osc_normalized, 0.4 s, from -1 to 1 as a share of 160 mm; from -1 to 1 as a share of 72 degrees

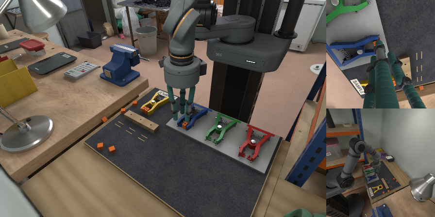R 489 0 82, 0 0 -100, 90 43 0, 29. Base. Camera 902 260 529, -59 -48 -65, -59 81 -7

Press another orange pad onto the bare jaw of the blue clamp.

[0.142, -0.640, 0.039, -0.001, 0.002, -0.092, 0.50, 0.000, 0.000, 0.000]
